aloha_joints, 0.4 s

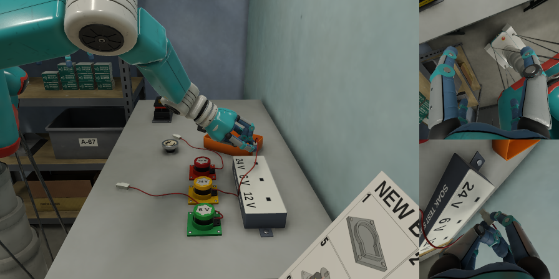R joints 100 62 -124 100 -146 54 -55, 618 -401 100, 72 -36 -59, 49 -34 80, 0, tips 0 24 80, 12 0 126, 0 -4 97, -12 0 125. L joints 145 48 -109 127 -44 58 -8, 277 87 254, 0 0 -100, 0 -100 0, 126, tips 0 73 123, 73 0 123, 0 -73 123, -73 0 123. Torso joints 401. Base. Camera 194 -931 441, 45 78 -44, 87 -49 1
[2.533, 0.846, -1.901, 2.218, -0.772, 1.015, -0.143, 1.00, 0.000, 0.073, 0.123, 0.073, 0.000, 0.123, 0.000, -0.073, 0.123, -0.073, 0.000, 0.123, 1.748, 1.079, -2.169, 1.740, -2.548, 0.947, -0.955, 0.00, 0.000, 0.024, 0.080, 0.012, 0.000, 0.126, 0.000, -0.004, 0.097, -0.012, 0.000, 0.125, 0.401, 0.000, 0.000, 0.000]

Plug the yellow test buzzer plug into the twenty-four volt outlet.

[2.532, 0.846, -1.902, 2.218, -0.772, 1.016, -0.143, 1.00, 0.000, 0.073, 0.123, 0.073, 0.000, 0.123, 0.000, -0.073, 0.123, -0.073, 0.000, 0.123, 1.739, 1.061, -2.168, 1.721, -2.548, 0.946, -0.965, 0.00, 0.000, 0.023, 0.085, 0.003, 0.000, 0.121, 0.000, -0.010, 0.088, -0.003, 0.000, 0.121, 0.401, 0.000, 0.000, 0.000]
